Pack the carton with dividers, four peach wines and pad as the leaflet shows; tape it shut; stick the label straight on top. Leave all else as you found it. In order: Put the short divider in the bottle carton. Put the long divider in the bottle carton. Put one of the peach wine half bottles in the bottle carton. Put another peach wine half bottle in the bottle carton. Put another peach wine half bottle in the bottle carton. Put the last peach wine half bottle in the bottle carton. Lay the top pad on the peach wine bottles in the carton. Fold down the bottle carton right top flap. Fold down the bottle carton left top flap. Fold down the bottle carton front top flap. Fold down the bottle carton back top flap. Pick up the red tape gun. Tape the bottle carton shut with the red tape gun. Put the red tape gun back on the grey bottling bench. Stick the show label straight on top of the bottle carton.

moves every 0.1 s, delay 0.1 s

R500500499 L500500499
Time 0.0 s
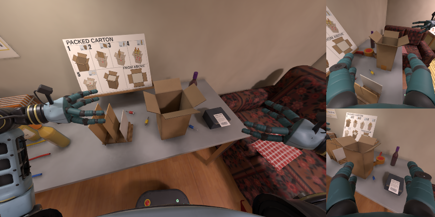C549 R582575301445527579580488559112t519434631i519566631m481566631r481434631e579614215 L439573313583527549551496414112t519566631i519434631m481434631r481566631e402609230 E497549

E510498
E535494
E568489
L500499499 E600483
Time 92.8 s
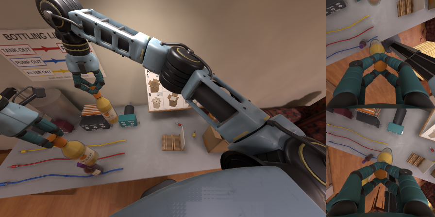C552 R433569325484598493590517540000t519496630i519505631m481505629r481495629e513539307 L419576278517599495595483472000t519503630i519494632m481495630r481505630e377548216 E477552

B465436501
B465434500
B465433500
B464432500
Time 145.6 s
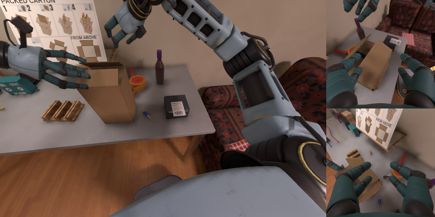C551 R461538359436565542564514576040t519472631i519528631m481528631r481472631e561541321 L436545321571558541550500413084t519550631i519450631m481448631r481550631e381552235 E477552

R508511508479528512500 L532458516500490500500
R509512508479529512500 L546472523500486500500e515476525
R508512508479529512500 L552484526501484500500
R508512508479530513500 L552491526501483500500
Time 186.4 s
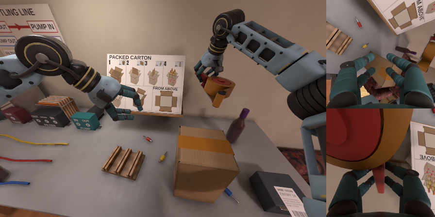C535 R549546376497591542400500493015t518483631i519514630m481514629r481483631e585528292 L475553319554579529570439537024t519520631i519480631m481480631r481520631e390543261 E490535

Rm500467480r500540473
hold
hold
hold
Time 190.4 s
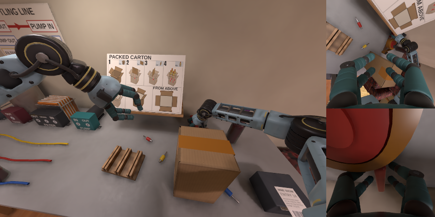C535 R553625374498591542400500494034t519475631i519525631m481525631r481475631e599557292 L475553319554579529570439537024t519520631i519480631m481480631r481520631e390543261 E490535

hold
hold
R500498499
R500492499
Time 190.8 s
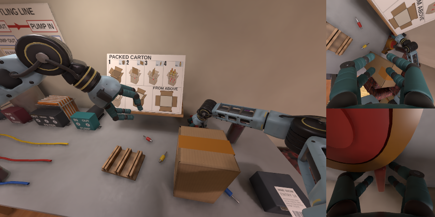C535 R553625374498591542400500494034t519475631i519525631m481525631r481475631e599557292 L475553319554579529570439537024t519520631i519480631m481480631r481520631e390543261 E490535

R500484499
R500475499
R500467499e501486498
R499458499
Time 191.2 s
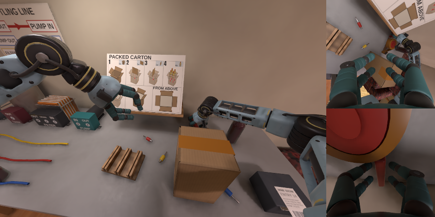C535 R553618374498591542400500494034t519475631i519525631m481525631r481475631e600554291 L475553319554579529570439537024t519520631i519480631m481480631r481520631e390543261 E490535

R500452497
R501446492
R502444486
R503444478
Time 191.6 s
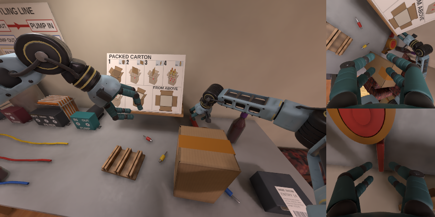C535 R553600372498590543400500494034t519475631i519525631m481525631r481475631e602548288 L475553319554579529570439537024t519520631i519480631m481480631r481520631e390543261 E490535

R505447472
R505452470
R505459472
R503469478
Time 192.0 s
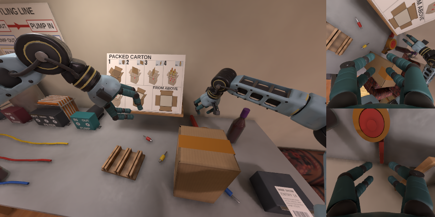C535 R555583363498590543400500494034t519475631i519525631m481525631r481475631e607545283 L475553319554579529570439537024t519520631i519480631m481480631r481520631e390543262 E490535

R502478485
R501488491
hold
R500498498
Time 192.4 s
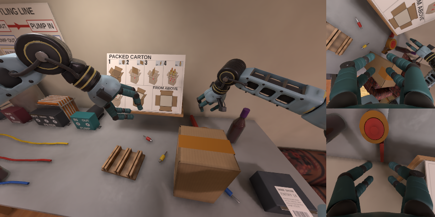C535 R555578359498591542400500494034t519475631i519525631m481525631r481475631e608543281 L475553319554579529570439537024t519520631i519480631m481480631r481520631e390543261 E490535

hold
hold
hold
B500500499
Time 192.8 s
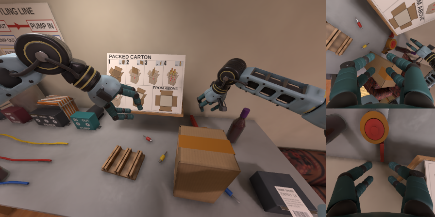C535 R555577359498591542400500494034t519475631i519525631m481525631r481475631e608543281 L475553319554579529570439537024t519520631i519480631m481480631r481520631e390543261 E490535

B498503493
B496508481
B493513467
B491518454
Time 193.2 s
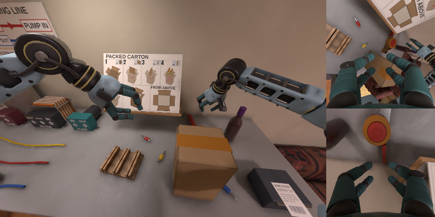C535 R555578359498591542400500494034t519475631i519525631m481525631r481475631e608543281 L475553319554579529570439537024t519520631i519480631m481480631r481520631e390543261 E490535

B488523443
B487527433
B486530426
B485531423
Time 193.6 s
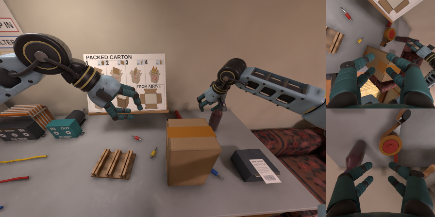C535 R555577359498591542400500494034t519475631i519525631m481525631r481475631e608543281 L475553319554579529570439537024t519520631i519480631m481480631r481520631e390543261 E490535

B485532422
B486531424
B486529428
B487526436
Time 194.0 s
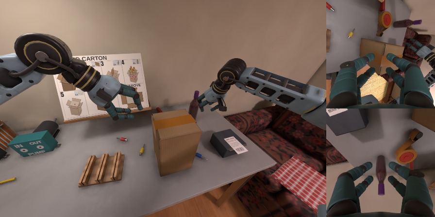C535 R555577359498591542400500494034t519475631i519525631m481525631r481475631e608543282 L475553319554579529570439537024t519520631i519480631m481480631r481520631e390543262 E490535

B489522445
B492517457
B494512470
B497506484
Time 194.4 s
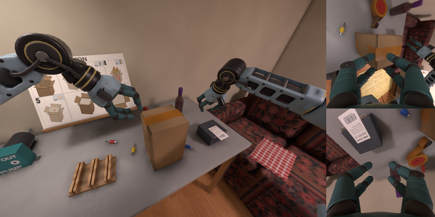C535 R555577359498591542400500494034t519475631i519525631m481525631r481475631e608543282 L475553319554579529570439537024t519520631i519480631m481480631r481520631e390543262 E490535

hold
hold
hold
hold
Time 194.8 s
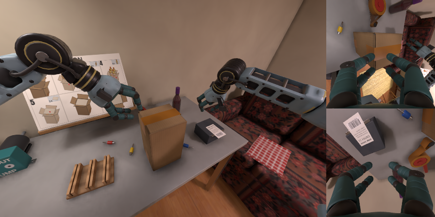C535 R555578359498591542400500494034t519475631i519525631m481525631r481475631e608543281 L475553319554579529570439537024t519520631i519480631m481480631r481520631e390543261 E490535

hold
hold
hold
Rr500501500
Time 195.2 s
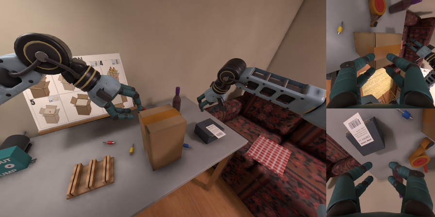C535 R555577359498591542400500494034t519475631i519525631m481525631r481475631e608543281 L475553319554579529570439537024t519520631i519480631m481480631r481520631e390543261 E490535

R502498499502496499500t500504501i500496501m500496501r500505500
R504497499504492497500
R508495499507485495500t500504500i500496500m500496500
R511494498509480494500t500506499i500491498m500491498r500509498
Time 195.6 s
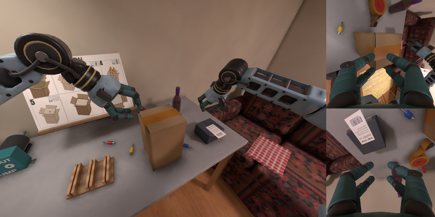C535 R557577359497589546401504486027t519479631i519522631m481522631r481479631e609544280 L475553319554579529570439537024t519520631i519480631m481480631r481520631e390543261 E490535

R513495498511475492500t500501500i500498500m500498500r500501500
R514496497512474491500
R515499495513473490500
R515501493513473490500m500502500
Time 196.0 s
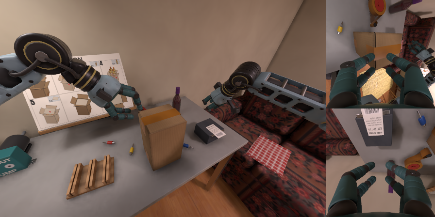C535 R561575359490583555411517458023t519480631i519519631m481519631r481481631e615548272 L475553319554579529570439537024t519520631i519480631m481480631r481520631e390543261 E490535

R516505491513473489500i500501500
R516508490513474488500
R516511488514474487500
R516514486514475487500
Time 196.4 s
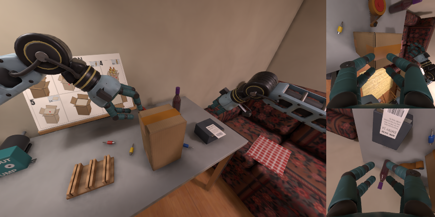C535 R567578356482575564432537437024t519480631i519520631m481520631r481480631e621554261 L475553319554579529570439537024t519520631i519480631m481480631r481520631e390543262 E490535

R516518484514475486500
R517521482515476486500
R517525480515476485500
R517528477515476485500e505517454
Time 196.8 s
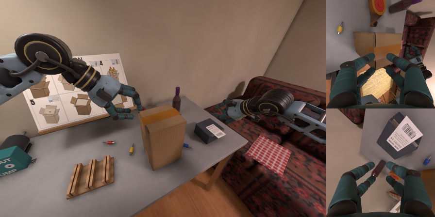C535 R572585351475567570460559430024t519480631i519520631m481520631r481480631e625559247 L475553319554579529570439537024t519520631i519480631m481480631r481520631e390543262 E490535

R517532475516477484500e502518452
R517535473516478484500e499517451
R517539471517479484500
R516542469516479484500
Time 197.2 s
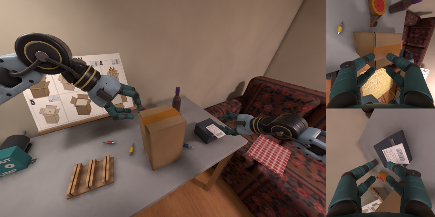C535 R578597342467559574491576436024t519480631i519520631m481520631r481480631e625565230 L475553319554579529570439537024t519520631i519480631m481480631r481520631e390543262 E490535

R515541470516481484500
R514538472514484485500
R511530478511488489500
R507522484508492492500
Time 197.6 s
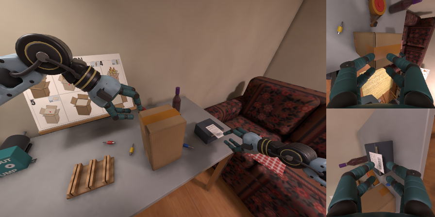C535 R583610333462552577517585451024t519480631i519520631m481520631r481480631e622566218 L475553319554579529570439537024t519520631i519480631m481480631r481520631e390543262 E490535

R504512491
R502506495502498497500
R500502498501499499500
hold
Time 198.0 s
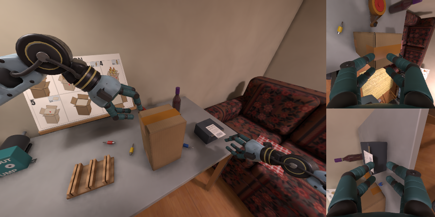C535 R584614331461550577522587455024t519480631i519520631m481520631r481480631e621567216 L475553319554579529570439537024t519520631i519480631m481480631r481520631e390543262 E490535

hold
hold
hold
hold
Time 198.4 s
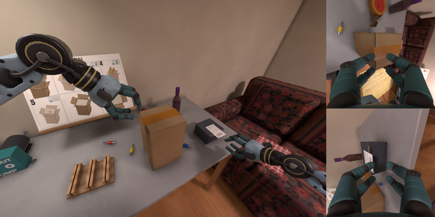C535 R584614331461550577523587456024t519480631i519520631m481520631r481480631e621568216 L475553319554579529570439537024t519520631i519480631m481480631r481520631e390543262 E490535

hold
R500499499
hold
hold
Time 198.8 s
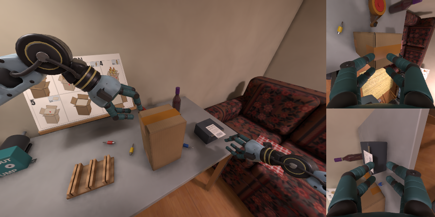C535 R584614331461550577523587456024t519480631i519520631m481520631r481480631e621568216 L475553319554579529570439537024t519520631i519480631m481480631r481520631e390543262 E490535

hold
R498499505e502502507
R495499510
R492499516
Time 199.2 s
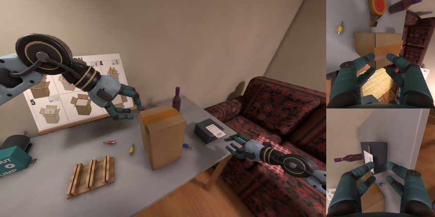C535 R584614333461550577522587456024t519480631i519520631m481520631r481480631e622568218 L475553319554579529570439537024t519520631i519480631m481480631r481520631e390543262 E490535

R490499519
R490499520
R490499519t500506500i500494500m500495500r500505500
R491499516
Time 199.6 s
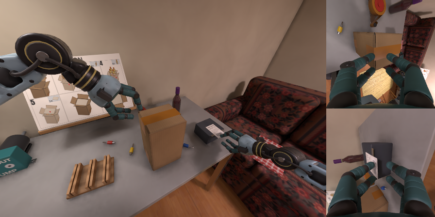C535 R580614339460550577523587456022t519481631i519519631m481520631r481481631e624566226 L475553319554579529570439537024t519520631i519480631m481480631r481520631e390543262 E490535

R493498513500500499500t500506500r500505500
R495498507t500506500i500494500m500495500r500505500
Rt500506500i500494500m500495500r500505500
R499499500500500500500t500506500i500494500m500495500r500505500
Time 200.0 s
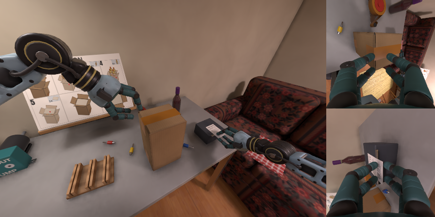C535 R579613343461550577523586455007t519489631i519512631m481514631r481487631e625565231 L475553319554579529570439537024t519520631i519480631m481480631r481520631e390543262 E490535

Rt500506500i500494500m500495500r500505500
Rt500505500i500494500m500495500r500505500
Rt500501499i500499499m500495500r500505500
Rm500498500r500505500
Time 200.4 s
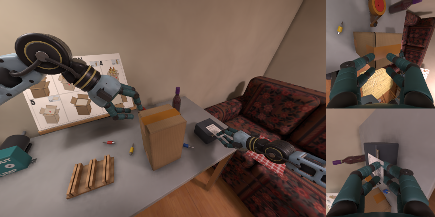C535 R579613343461550577523587455000t519492632i519509632m481509631r481492632e625565231 L475553319554579529570439537024t519520631i519480631m481480631r481520631e390543262 E490535

Rt500513494i500483491m500486493r500515492
Rt500523488i500469481m500472482r500528482
Rt500528482i500461470m500463471r500537470
Ri500462471
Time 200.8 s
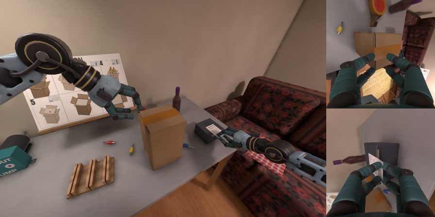C535 R579613343461550577523587456000t519495630i519506630m481506630r481495630e625565231 L475553319554579529570439537024t519520631i519480631m481480631r481520631e390543262 E490535

R500501498m500466473r500535472 L501499499t500495500i500505500m500505500r500494500
R500495498 L506499501500501500500
R500487498 L511499502t500495500i500505500m500505500
R500479498 L515498503500502500500t500495500i500505500m500505500r500494500
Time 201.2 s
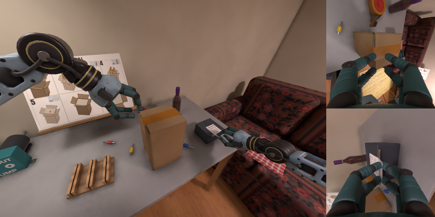C535 R579611343461550577523587456000t519495630i519505630m481505630r481495630e625565231 L476553320554579528570439536015t519515631i519484631m481484631r481515631e391542263 E490535

R500472497e499502493 L515498502t500495500i500505500m500505500r500495500
R499464498e499503494 L510498501t500498500i500502500m500503500r500498500
R498458502500498500500e500502499 Lt500494498i500509497m500509497r500491497
R492451512500491499500e502499516 Lt500499500i500501500m500501500r500499500
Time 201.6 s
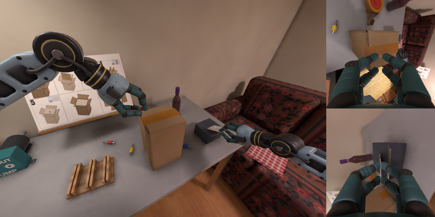C535 R578601343460550577523586455000t519495630i519505630m481505629r481495630e624566229 L480552321555579527571439536006t519511631i519489631m481489631r481510631e394542266 E490535

R487446522500483497500e503495535 Lt500495498i500508497m500507497r500492497
R481445531501475496500t500526483i500464472m500468475 Lt500501501i500498501m500498501r500502501
R477447535501471496500
R473451533501470496500
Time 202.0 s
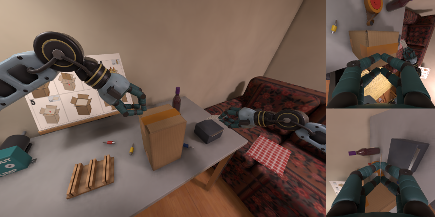C535 R573583352445553565537585463000t519495630i519505630m481505629r481495630e625562244 L480552321555579528571439535001t519509631i519491630m481491630r481508630e394542266 E490535

R468454527501469497500 Lm500499501
R461458515501469497500 L499499498
R455462505500469498500
R449467495500470498500
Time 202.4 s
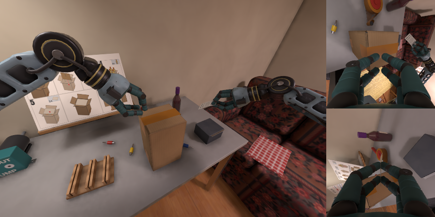C535 R561568359427555540551583479000t519495630i519505630m481505629r481495630e620552264 L480552321555579528571439536003t519510631i519490631m481490631r481509631e394542265 E490535

R445471488499470499500
R442475481499470499500e474479537
R440478476498471499500e473480533
R440480472498472499500e471482532
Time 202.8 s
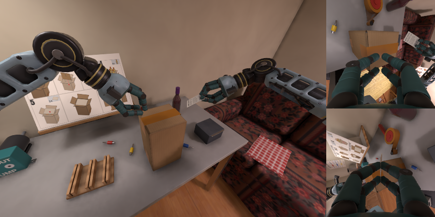C535 R541559353419557511557582498000t519495630i519505630m481505629r481495630e611545277 L481552321555579528571439536003t519510631i519490631m481490631r481509631e394542265 E490535

R439482470498472499500e469486531
R440485468498473500500e468487529
R441487467498474500500t500525484r500535471
R445488467498477500500
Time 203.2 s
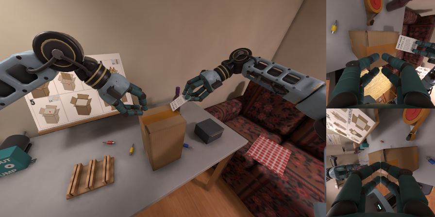C535 R520554342420558483556582515000t519495630i519505630m481505629r481495630e601540287 L481552321555579528571439536003t519510631i519490631m481490631r481509631e394542265 E490535

R450489470498479500500
R462492476498484500500
R474495483499489500500
R486497490
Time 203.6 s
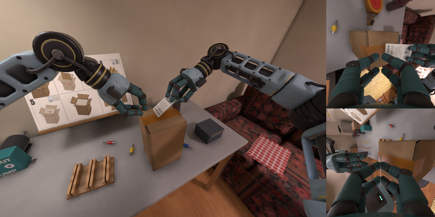C535 R506551334426558465553582524000t518495630i519505630m481505629r481495630e592538293 L481552321555579528571439536003t519510631i519490631m481490631r481509631e394541265 E490535

R493498494500497501500
hold
hold
hold
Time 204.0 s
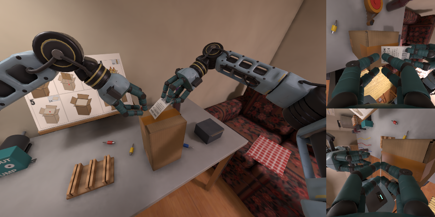C535 R504550332427557463551582526000t519495630i519505630m481505629r481495630e590538294 L481552321555579528571439535003t519510631i519490631m481490631r481509631e394542265 E490535

hold
hold
hold
Ri500465473r500535470
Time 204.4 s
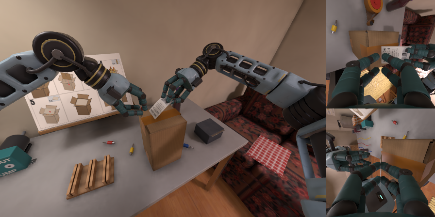C535 R504550332427557463551582526000t519495630i519505630m481505629r481495630e590538294 L481552321555579528571439535003t519510631i519490631m481490631r481509631e394542265 E490535

hold
hold
R500507499500501499500
R499514498 L501500499
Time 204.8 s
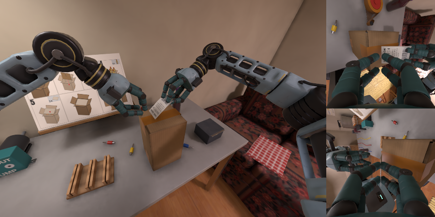C535 R504551332427557464551582526000t518495630i519505630m481505629r481495630e590538294 L481552321555579528571439535003t519510631i519490631m481490631r481509631e394542265 E490535

R499519499 L505503502500501500500
R500520499500501500500e503505500 L511508505
R502519500 L519513509
R504518501 L525517512501501500500
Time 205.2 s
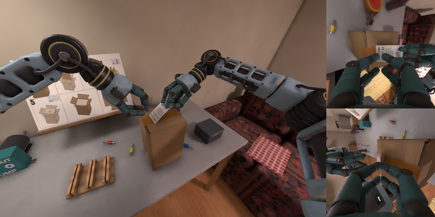C535 R504558332427558464552582525000t518495630i519505630m481505629r481495630e592540294 L484554322555579527571439535004t519510631i519490631m481490631r481509631e396542267 E490535

R505516501 L525518511
R504514501 L520518509501501499500
R503509500 L513516506
L508516503
